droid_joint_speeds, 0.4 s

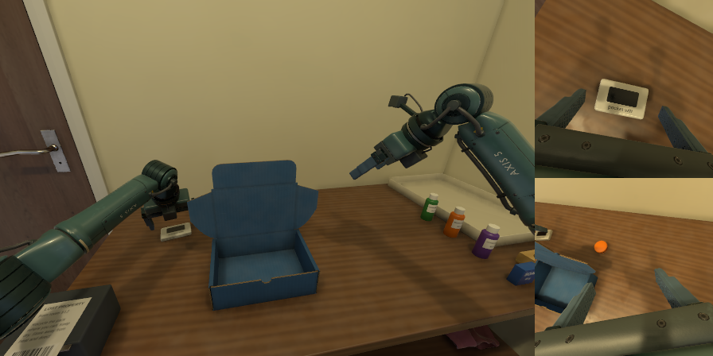R joints 73 48 -32 90 -106 93 -2, 582 -297 255, 57 32 -75, 51 -86 3, 90. L joints 76 20 -60 54 -134 82 45, 699 225 56, 42 13 -90, 31 -95 1, 110. Torso joints 260. Base. Head -5 24. Camera 121 -9 443, 91 -9 -40, -9 -100 0

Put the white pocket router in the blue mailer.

[0.00, 0.00, 0.00, 0.00, 0.00, 0.00, 0.00, 0.18, -0.08, -0.09, -0.04, -0.25, -0.03, -0.23, -0.07, 0.00, 0.000, 0.000, 0.000, 0.000, 0.00, 0.00]
